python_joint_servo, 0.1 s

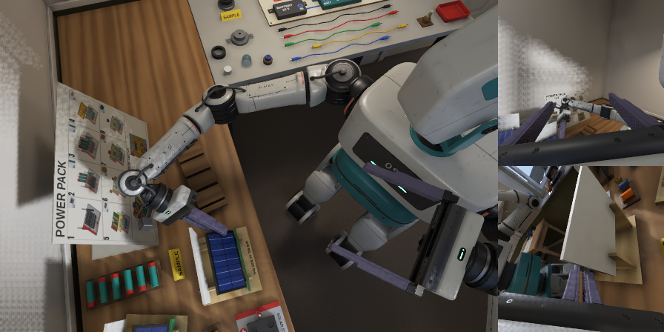R joints 76 38 -68 52 -51 104 -28, 502 -187 102, -37 75 -55, 58 -29 -77, 7. L joints 70 36 -21 140 78 -61 -135, 339 -9 437, 37 -93 -2, -90 -37 23, 128. Torso joints 313. Base. Camera 548 -33 895, -26 -28 -92, -75 66 1
right.servo_j([1.324, 0.671, -1.182, 0.915, -0.884, 1.820, -0.493])
right.gripper.move(0.007)
left.servo_j([1.214, 0.631, -0.371, 2.435, 1.369, -1.062, -2.359])
left.gripper.move(0.128)
torso.move(0.313)
base.move(0.000, 0.000, 0.000)

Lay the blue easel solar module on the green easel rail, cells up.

right.servo_j([1.316, 0.668, -1.183, 0.911, -0.887, 1.815, -0.504])
right.gripper.move(0.000)
